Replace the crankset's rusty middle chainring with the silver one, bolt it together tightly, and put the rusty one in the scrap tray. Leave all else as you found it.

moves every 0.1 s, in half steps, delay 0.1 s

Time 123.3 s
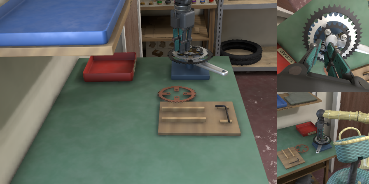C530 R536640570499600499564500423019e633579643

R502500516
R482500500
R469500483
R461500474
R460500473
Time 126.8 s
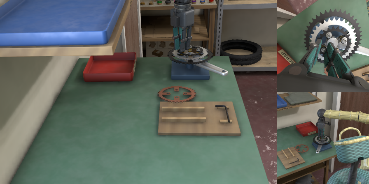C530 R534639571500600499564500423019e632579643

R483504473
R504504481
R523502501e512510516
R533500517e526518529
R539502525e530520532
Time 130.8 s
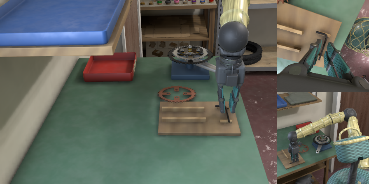C530 R562655483500600499600500491019e599565594

R502526501
R500520500
R500510500
hold
hold
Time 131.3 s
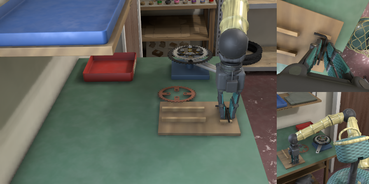C530 R563660483500600500600500491019e598566593

R500498500500500500481
hold
hold
hold
hold
R501492498
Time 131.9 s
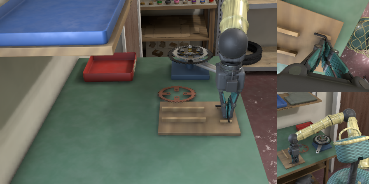C530 R563660483500600500600500491005e598566593

R500482500e503498505
R496470509500506500500e509494512
R489466523500518500500e517490520
R474472554500542500500e528488539
R459482584500564500500e536492555
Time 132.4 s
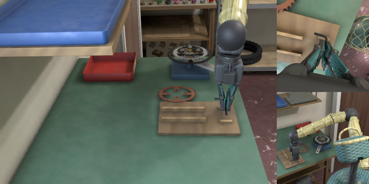C530 R561654487500600499598500481005e600565596

R449486605500578500500e542494562
R447488612502584500500e544494561
R446488610502586500500e539496552
R446488610502586501500e541496550
R450490607502582501500e537496542
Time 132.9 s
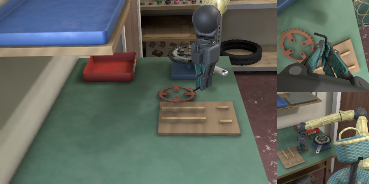C530 R547651515500600499559499419005e611564612

R455490595502574500500e531496534
R466492570502556500500e522496521
R476494547502538501500e513498513
R489496521502518501500
R497498505
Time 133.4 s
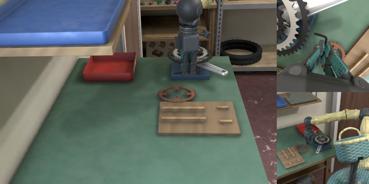C530 R537648535500600499509499400005e618564620

hold
R500500498500500500500
R500498502
R500498510
R498498519
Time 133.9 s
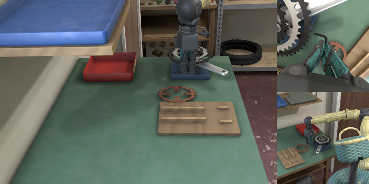C530 R537648536500600499509500400005e618563621

R497492523
R499482523
R499478515
R500478508
R499482506
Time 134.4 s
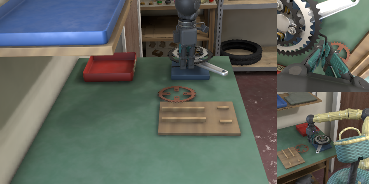C530 R536645541500600499509499400005e621564624

R500484510
R499484513
R499486515
R500482508e505500505
R500476502e503500503
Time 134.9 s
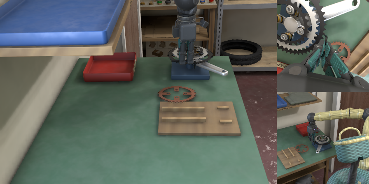C530 R536641545500600499508499400004e623563625

R500470498
R500466500500498500500
R500468510501482498500
R499474523502462493500
R497476538502438491500e498522517
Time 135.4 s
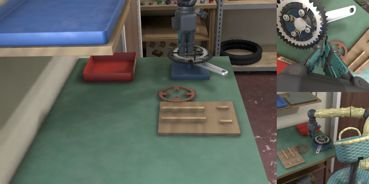C530 R536633546501600500518500402004e625562626

R495478548504426491500e499528521
R497494540504442493500
R499508521503464495500
R499510504503484497500
hold
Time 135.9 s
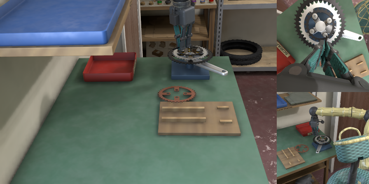C530 R535632555506600504562499421004e625567629

hold
hold
R502502500503500505500
R502506500508500508500
R502508500
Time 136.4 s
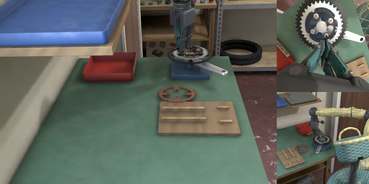C530 R535632555504600507562503422004e624566629

R500508500502508501500
R493506512500546500500e500498498
R490502525500588500500e503492495
R492502533500606500500e510488500
R498502535502610501500e515486503
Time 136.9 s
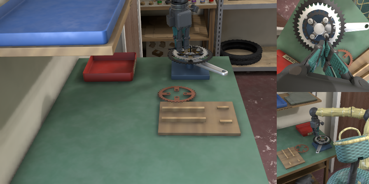C530 R533634559507600506523504403004e625565628

R507502535502612500500e522484507
R512502534502610500500e529482509
R520502530502612500500e534482514
R525500525501606498500e536482514
R518502514501568498500e524486506
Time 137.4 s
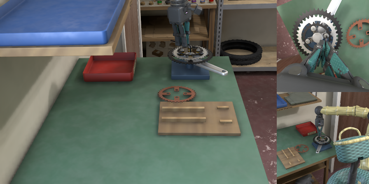C530 R535634568508600497429503429004e632561631

hold
hold
R502500500501506498500
hold
R504500501500512500500
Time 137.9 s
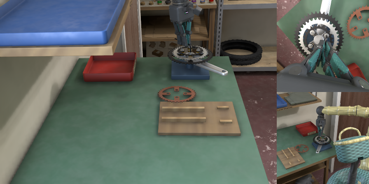C530 R537634569508600496418505443004e635559632

R514500505500540500500
R523500509500574500500e531484509
R529500507500590498500e537478509
R530502505500586498500e536474504
R521500501501558496500e524480498
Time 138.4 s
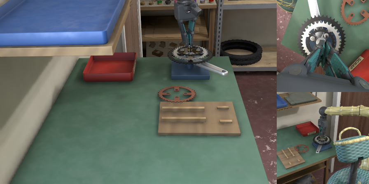C530 R541634571504600492401503489004e641557634

hold
hold
hold
R510500498500526500500
R514500497500538500500
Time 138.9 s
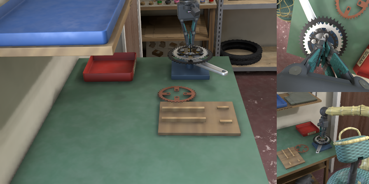C530 R542634571504600491400505505004e643554634

R508500498500514498500
R498498499499484496500e490510502
R494492499500476498500
R493484498500472500500
R495480497500452500500e486512503
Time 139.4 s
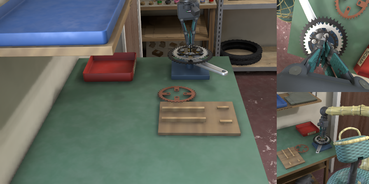C530 R542633571505599491400505502004e644554633

R493482498500428500500e481522507
R492490502500408500500e477528508
R492496502500394500500e475530506
R493498498500388500500e474528504
R493500498500388500500
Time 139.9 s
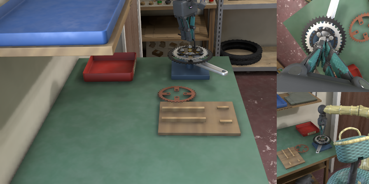C530 R540630571509600497428505430004e638560635

R492500500500388500500e481524505
R492500500500388500500e483526508
R492500500500390500500e485524508
R491500498500392500500e490522509
R491506498500406502500e494522510
